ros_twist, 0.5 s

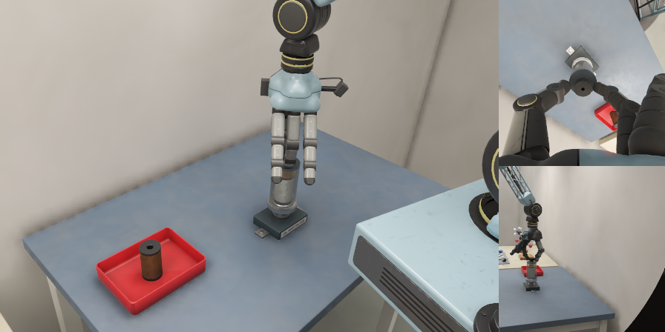R 471 148 993, -1 -1 -100, -87 49 0, 40, tips 0 -33 176, 30 123 159, 0 31 178, -30 124 157. Camera -181 629 1453, 73 -44 -53, -48 -87 5

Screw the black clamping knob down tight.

twist: {linear: {x: 0.000, y: -0.002, z: 0.001}, angular: {x: 0.00, y: 0.00, z: 1.15}}
gripper: {position: 0.040}
thumb: {thumb_x: 0.000, thumb_y: 0.000, thumb_z: 0.000}
index: {index_x: 0.000, index_y: 0.000, index_z: 0.000}
middle: {middle_x: 0.000, middle_y: 0.000, middle_z: 0.000}
ring: {ring_x: 0.000, ring_y: 0.000, ring_z: 0.000}
